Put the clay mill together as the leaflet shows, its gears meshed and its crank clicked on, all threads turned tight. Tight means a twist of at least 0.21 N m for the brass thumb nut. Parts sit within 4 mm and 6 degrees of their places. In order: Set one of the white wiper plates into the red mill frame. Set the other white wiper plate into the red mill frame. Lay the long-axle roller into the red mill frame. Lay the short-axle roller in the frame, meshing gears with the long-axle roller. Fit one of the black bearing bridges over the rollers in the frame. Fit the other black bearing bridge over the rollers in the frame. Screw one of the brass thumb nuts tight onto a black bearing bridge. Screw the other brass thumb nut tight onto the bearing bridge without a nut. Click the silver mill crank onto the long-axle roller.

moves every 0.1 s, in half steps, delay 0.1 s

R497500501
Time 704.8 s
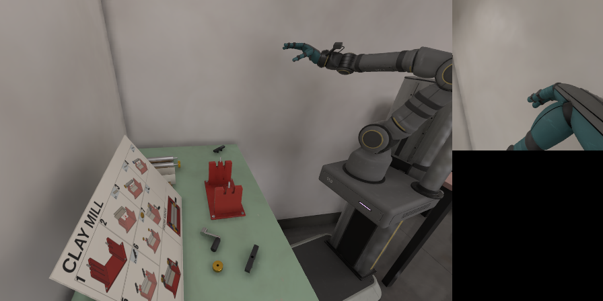C529 R565511479403517486480456588081t513490603i518589604m503590605e659513398

B504501498
B515502491
B530503482
B545504474
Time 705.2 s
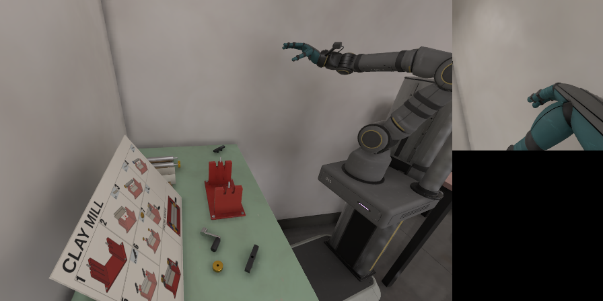C529 R564511479402517487481457588081t513490603i518589604m503590605e657513397

B556505468
B563506464
B565506463
B562506464
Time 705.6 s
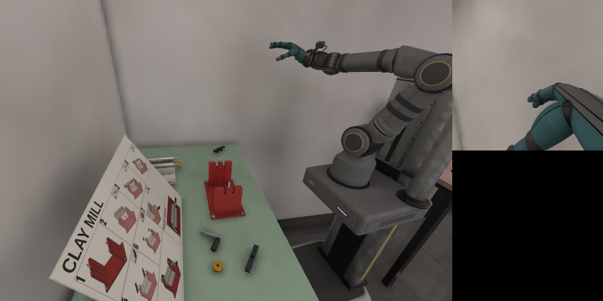C529 R548511477402517496489456589081t513490603i518589604m503590605e636513388

B555505468
B544504474
B531503482
B515502491
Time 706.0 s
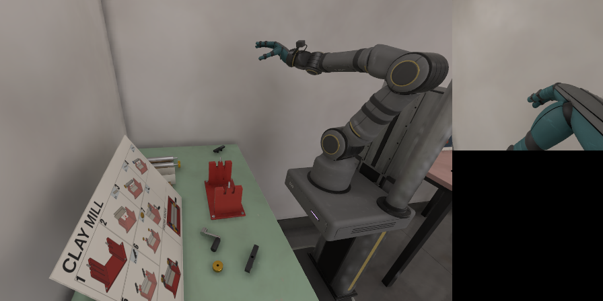C529 R533511476402517504496456590081t513490603i518589604m503590605e613513380

hold
hold
hold
hold
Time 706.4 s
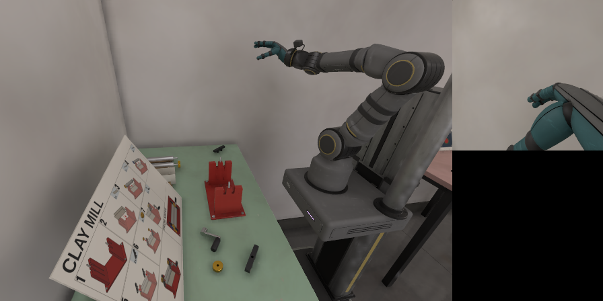C529 R533511476402517505497457590081t513490603i518589604m503590605e608513379

hold
R491502499502498497500
R474508493506492490500
R444520484514482481500e502488532
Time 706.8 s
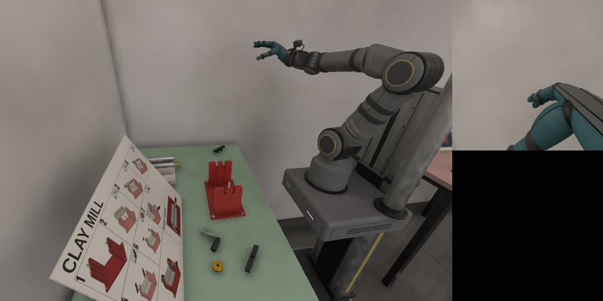C529 R532511476402517505497456590081t513490603i518589604m503590605e608513379

R412534471525472471500e501480552
R378552453536458461500e494474574
R351568429550446453500e480472589
R329588399564432450500e461474601
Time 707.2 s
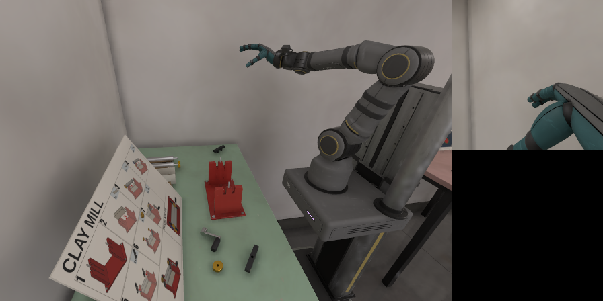C529 R517518470407535492473446580081t513490603i518589604m503590605e608511386

R317608366574418452500e439480606
R316626330586404456500e415488603
R323644295592394465500
R345658263596384477500
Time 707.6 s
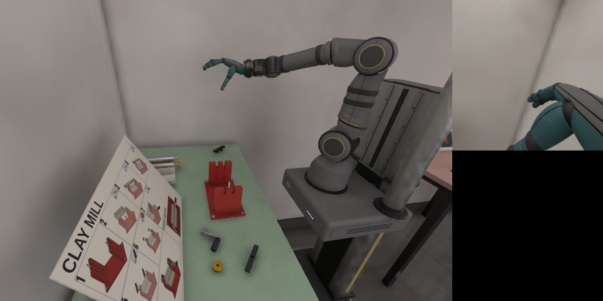C529 R488537447430566475429436528081t513490603i518589604m503590605e600507403

R374668239594378492500e359528545
R411674225589372503500e356540517
R447674220581372513500e359550486
R483670231572374521500e371558465
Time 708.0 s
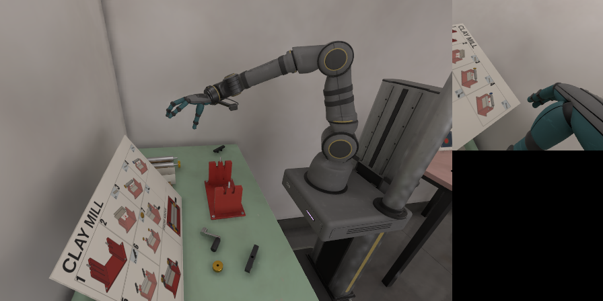C529 R468565405453585475436448443081t513490603i518589604m503590605e578510413

R511658253558382524500e388562450
R533642283545394526500e409560442
R544620318533410523500e431554441
R546594361523428519500e453544447
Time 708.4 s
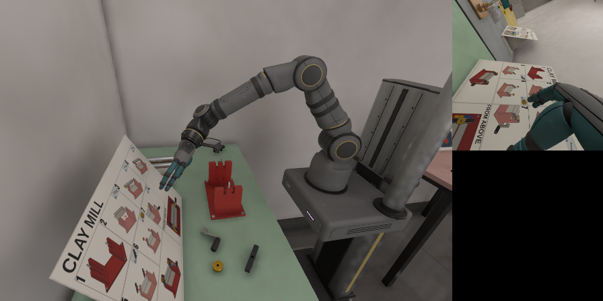C529 R468589368458587476489468406081t513490603i518589604m503590605e558520406

R537566405515450514500
R524538446508470510500
hold
hold
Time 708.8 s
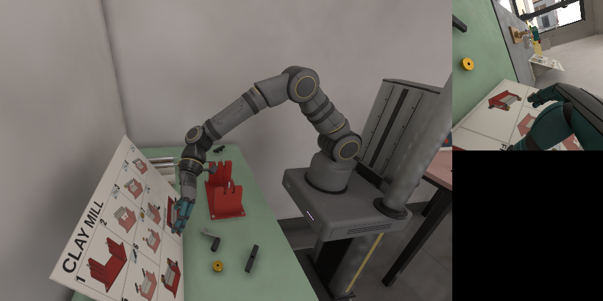C529 R475603348459586471525480405081t513490603i518589604m503590605e551526399

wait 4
R501498503
R500498504
hold
hold
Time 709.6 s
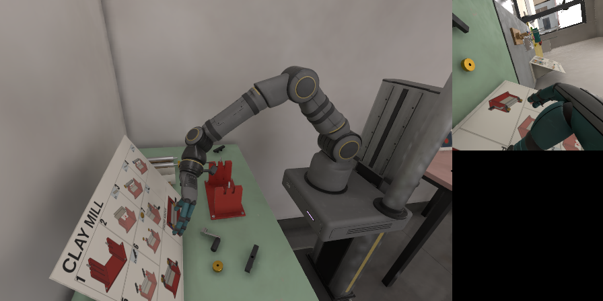C529 R475603347459586471526480406081t513490603i518589604m503590605e551526399

hold
hold
B500497500
B500488500
B501475500
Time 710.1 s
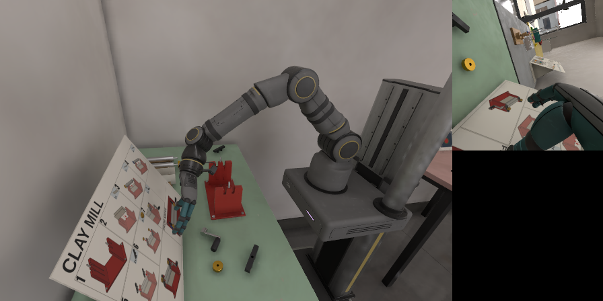C529 R475603348458586471526480406081t513490603i518589604m503590605e551526399

B501460500
B501448500
B501439500
B501434500
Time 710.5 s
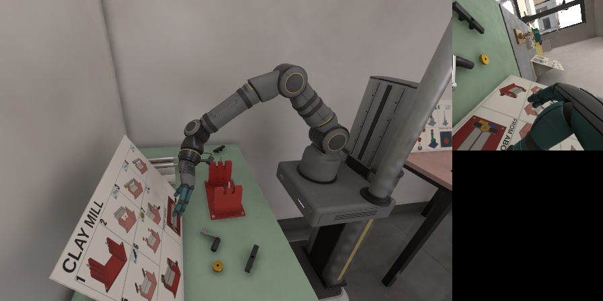C529 R472603364458586471526480406081t513490603i518589604m503590605e548526413

B501433500
B501436500
B501442500
B501451500
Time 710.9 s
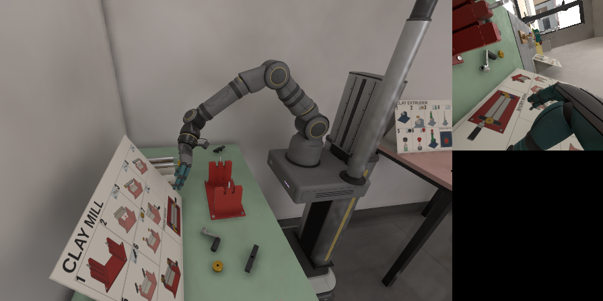C529 R466603390459586470526480406081t513490603i518589604m503590605e543526438

B501464500
B501479500
hold
hold
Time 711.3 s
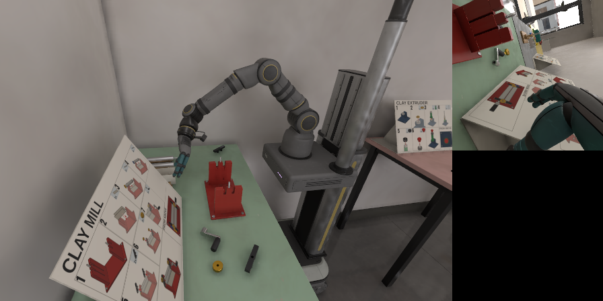C529 R463603403459586470526480406081t513490603i518589604m503590605e539527453

hold
hold
hold
R490492517t500505501i500495501m500495500
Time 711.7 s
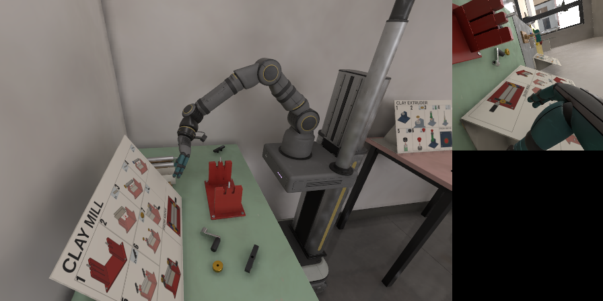C529 R463603402459586471526480406081t513490603i518589604m503590605e539526453

R473486535t500510501i500490501m500489500
R449488567t500511501i500488501m500488500
R429496588t500513500i500488500m500488500
R412512601t500512500i500489500m500488500
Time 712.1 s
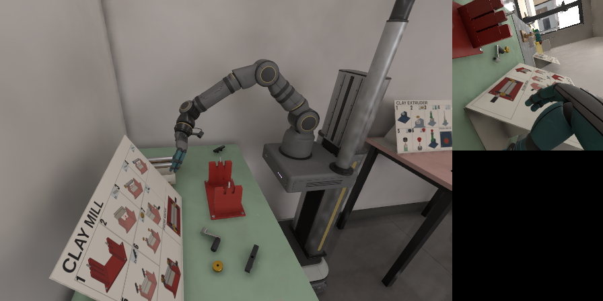C529 R458601409459586471526480406066t513500605i518578606m503579605e538528455

R406524595t500511500i500489500m500488500
R414542552t500513500i500489500m500488500
R430552504t500512500i500489500m500488500
R459548460t500504500i500497500m500498500
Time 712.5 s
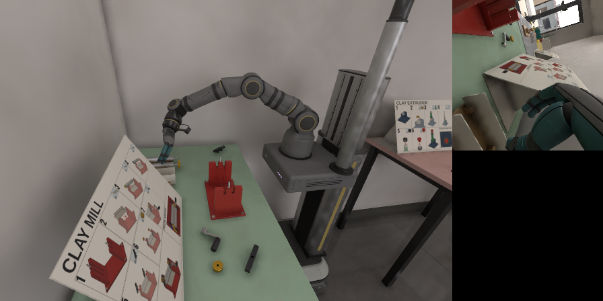C529 R444606422459586470526480406038t513514605i518564606m503565605e528541460

R483534447t501519495i500487497m500493498
R500516458t500502500i500497500m500497500
Rt501508498i500493498m500496499
R501500494t502520492i499485495m500491497
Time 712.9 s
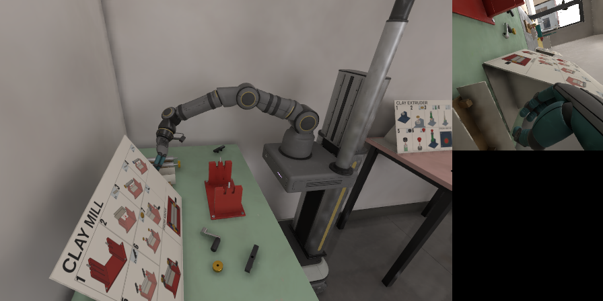C529 R440612415459586471526480406019t513525603i518555605m504558605e524551457

Rt500496501i500502501m500500501
Rm500502501
R500500500
R497508501
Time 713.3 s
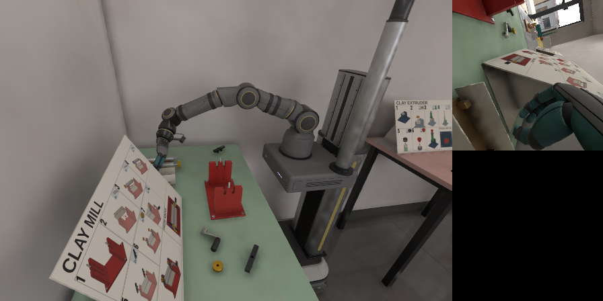C529 R440612414459586471526480406019t513525604i517555605m503557605e524550457

R497520501
R496534500498498499500
R497542501
R499540502
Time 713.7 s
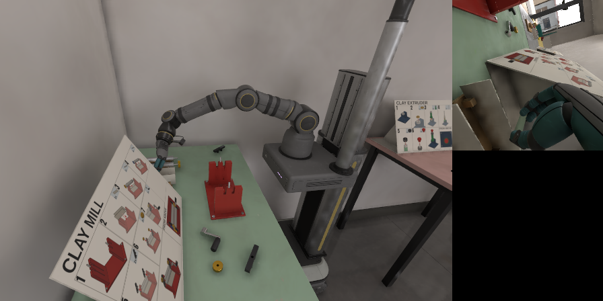C529 R440615414459586470527480406025t513521604i518557606m503558605e523552457

R499534502500500500500
R500520500
R500510500
hold
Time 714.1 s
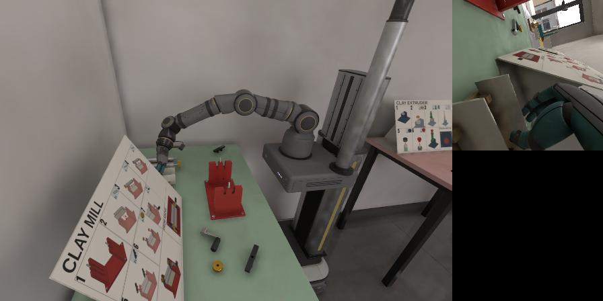C529 R440621414459586470527480406025t513521604i518557606m503558605e522557457

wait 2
Rt500503500i500496500m500498500
Rt500506500i500494500m500496500
Ri500493499m500496500
Rt500505500i500493499m500496500
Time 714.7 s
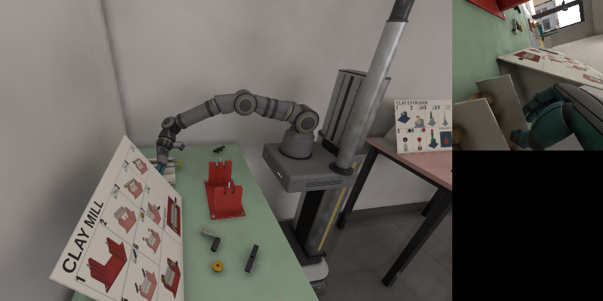C529 R440621414459586470527480406020t513523604i518554606m503556605e522557457

Rt500504500i500494500m500496500
Rt500504500m500496500
Rt500504500i500495500m500495500
Rt500504500i500494500m500495500
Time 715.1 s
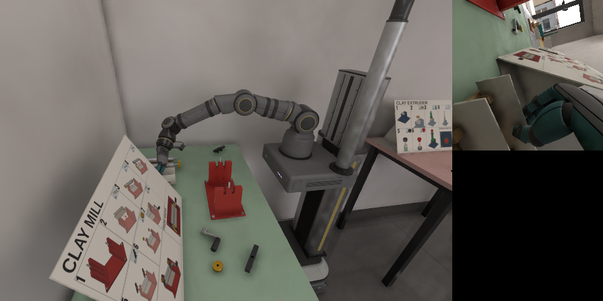C529 R440621414459586470527480406009t513528605i518547606m504551605e522557457

Rt500505500m500495500
Rt499505500m500495500
Rt500500499i500499499m500495500
Rt501510497i499492497m500498499
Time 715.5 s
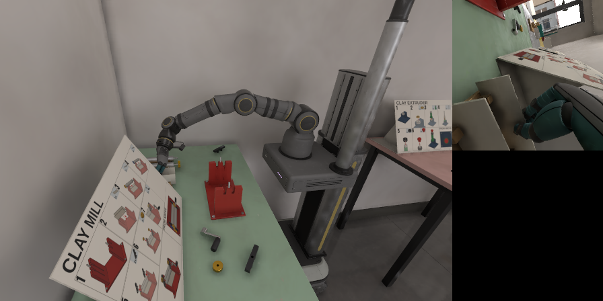C529 R440621414459586470527480406001t513531605i518544606m503546605e522557457

Rt504528486i498480490m500493495
Rt507542471i497471482m501488491
R500494500t508544466i496468478m501486490
R500476500t508542467m502485491
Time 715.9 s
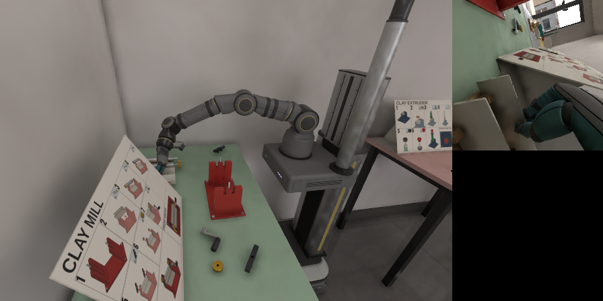C529 R440621414459586470527480406000t513533604i518543605m503544605e522557457

R503456499500502500500t508541468i496467477
R515438498500512496500
R532430494501524491500e541398487
R554430489501540487500
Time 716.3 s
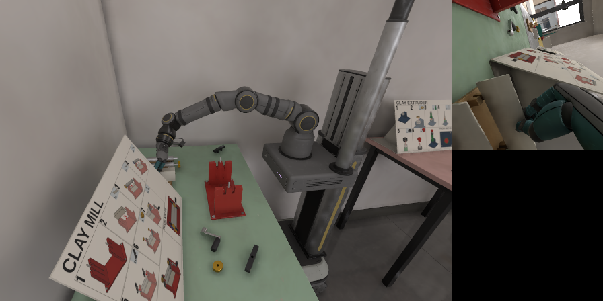C529 R440615414459586471525480405000t513535603i518543606m503545605e523552457

R572436483502552485500
R583446483503560483500
R590454480505564484500
R590460483504566486500
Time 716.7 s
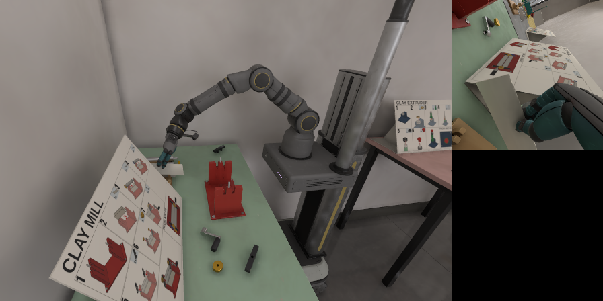C529 R448606412459589480502479402000t513535603i518543606m503545605e536530454

R590464480504568490500
R589466482504568493500
R586470483507564497500
R567478487506550499500
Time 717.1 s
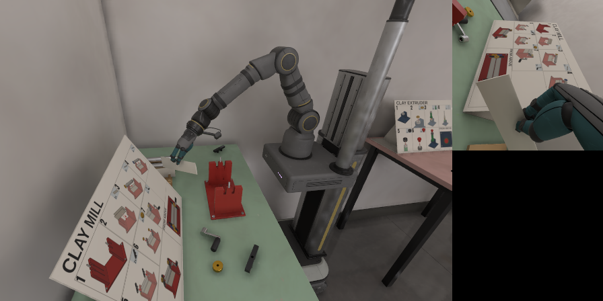C529 R465598409461592499459482411000t513535603i518543606m503545605e554515452

R547486492504534500500
R531498496503524499500e536490484
R525502497503518499500e534494467
R524498496502518501500e541496457
